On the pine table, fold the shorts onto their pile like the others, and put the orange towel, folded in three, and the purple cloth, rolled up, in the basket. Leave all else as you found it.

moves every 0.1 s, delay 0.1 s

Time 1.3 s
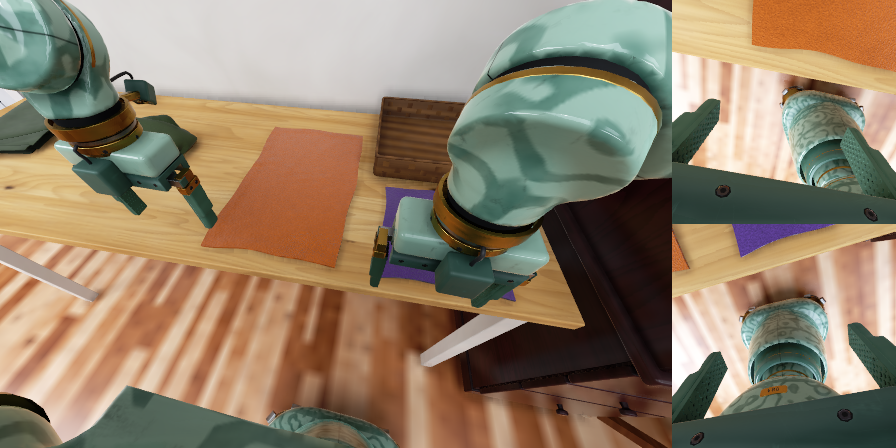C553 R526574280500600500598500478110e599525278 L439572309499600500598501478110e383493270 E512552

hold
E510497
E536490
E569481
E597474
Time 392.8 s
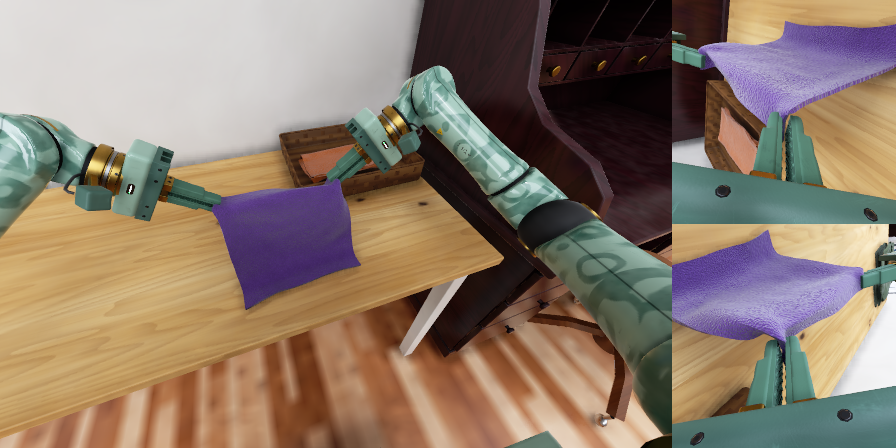C546 R498572347424560476443420482005e583568309 L447572331576560524443580482005e383568256 E486546

R504474493496500514500 L501474492505500486500
R503475494496500514500 L501475493504500486500
R502476495495500513500 L501476494504501486500
R502476495495499513500 L500477496504501487500
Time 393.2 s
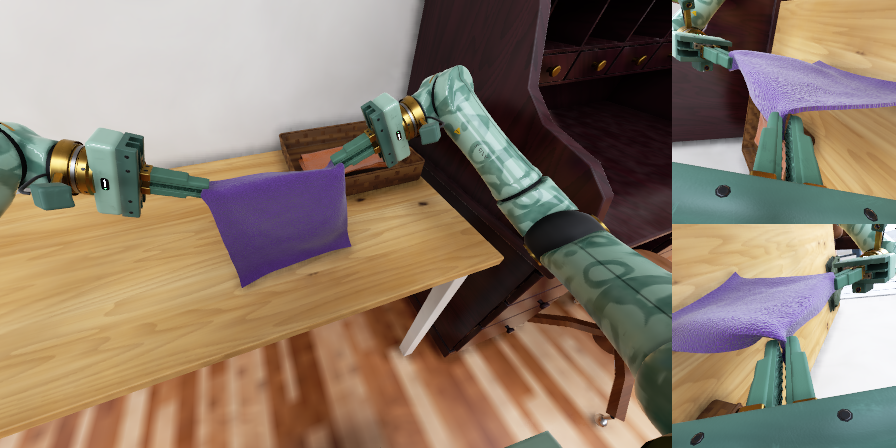C546 R499561345413541473461409487005e585571307 L448561328587541528461591487005e381571251 E486546

R502475495496499513500 L500476496504500487500
R503476496496500513500 L501475495504500487500
R502478496496500512500 L501477495504500487500
R502486497498500508500 L500486497503500492500
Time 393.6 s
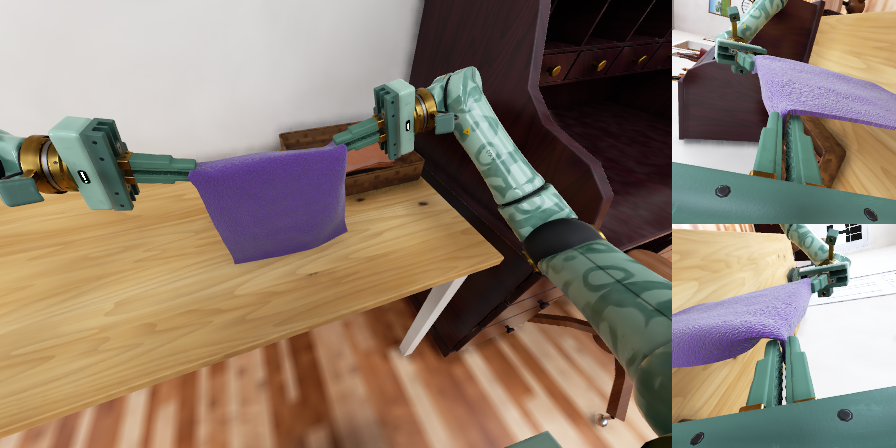C546 R500551343407522471479403493005e585574306 L448551327593522530479597493005e382575250 E486546

R501495499499500503500
L500499499
hold
hold
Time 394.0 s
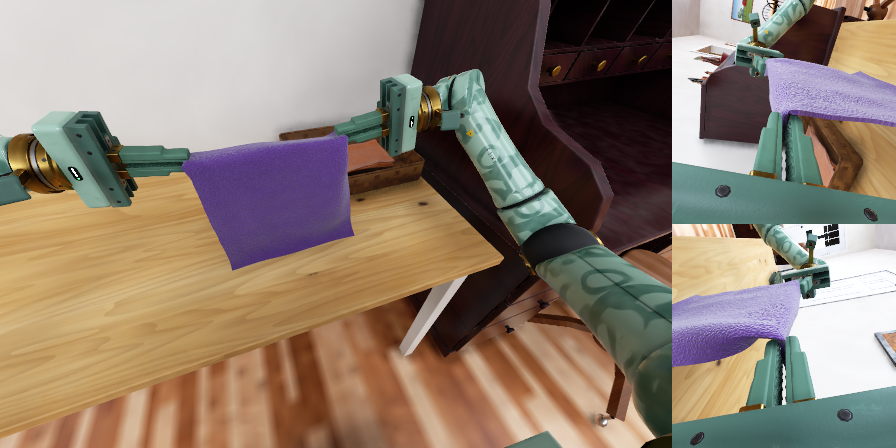C546 R500548343406515471486401495005e585575305 L448548326594515530486599495005e383577249 E486546

hold
hold
hold
hold
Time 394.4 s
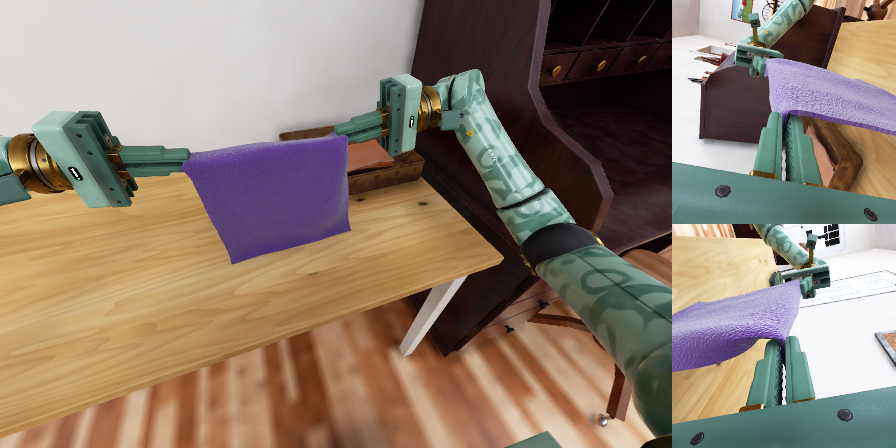C546 R500548343406515471485401495005e585575305 L448548326594515530486599495005e383577249 E486546

hold
hold
hold
hold
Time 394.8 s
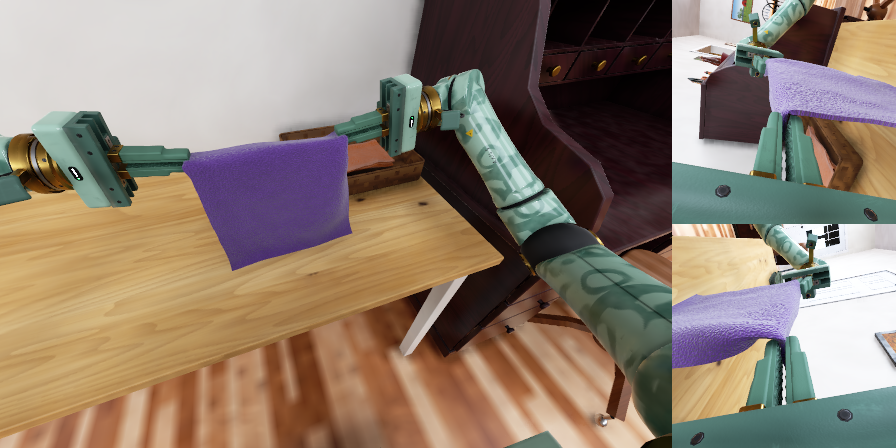C546 R500548343406515471485401495005e585575305 L448548326594515530486599495005e383577249 E486546

hold
hold
hold
hold
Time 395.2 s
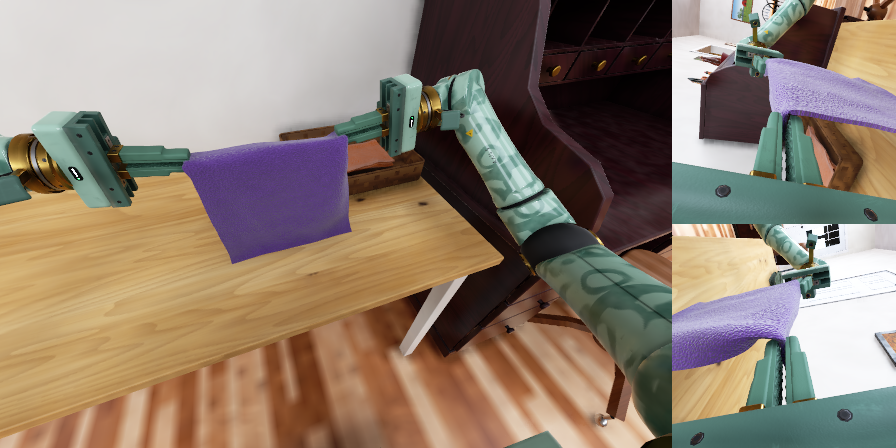C546 R500548343406515471485401495005e585575305 L448548326594515530486599495005e383577249 E486546

hold
hold
hold
hold
